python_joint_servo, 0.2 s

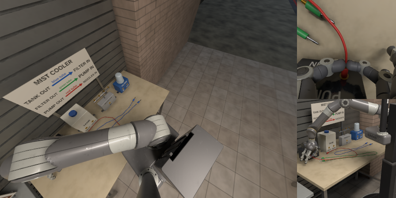R joints -66 64 -11 74 -3 42 -66, 437 581 46, 14 5 -99, -35 94 0, 0, tips 0 -14 158, 30 96 175, 0 9 160, -30 96 176. Torso joints 883. Base. Camera -8 110 918, 39 -37 -85, -68 -73 0
arm.servo_j([-1.153, 1.124, -0.198, 1.288, -0.048, 0.729, -1.151])
arm.gripper.move(0.000)
arm.move_thumb(0.000, -0.014, 0.158)
arm.move_index(0.030, 0.096, 0.175)
arm.move_middle(0.000, 0.009, 0.160)
arm.move_ring(-0.030, 0.096, 0.176)
torso.move(0.883)
base.move(0.000, 0.000, 0.000)

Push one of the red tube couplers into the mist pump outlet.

arm.servo_j([-1.168, 1.102, -0.196, 1.333, -0.043, 0.705, -1.136])
arm.gripper.move(0.014)
arm.move_thumb(0.000, -0.023, 0.158)
arm.move_index(0.030, 0.119, 0.162)
arm.move_middle(0.000, 0.020, 0.160)
arm.move_ring(-0.030, 0.117, 0.164)
